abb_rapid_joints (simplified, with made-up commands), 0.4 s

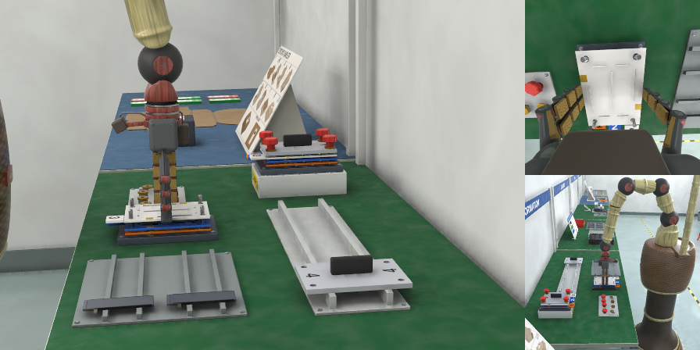R joints -7 25 54 89 0 12 7, 478 58 847, -1 0 -100, -1 -100 0, 115. Torso joints 385. Base. Camera 469 -1563 1277, 12 97 -22, 99 -12 -2
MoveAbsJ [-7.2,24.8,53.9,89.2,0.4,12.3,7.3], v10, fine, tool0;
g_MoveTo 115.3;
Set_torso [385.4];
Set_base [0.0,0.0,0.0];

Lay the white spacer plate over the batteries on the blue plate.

MoveAbsJ [-7.2,25.5,54.0,88.8,0.4,12.0,7.3], v20, fine, tool0;
g_MoveTo 105.7;
Set_base [0.1,0.0,0.0];
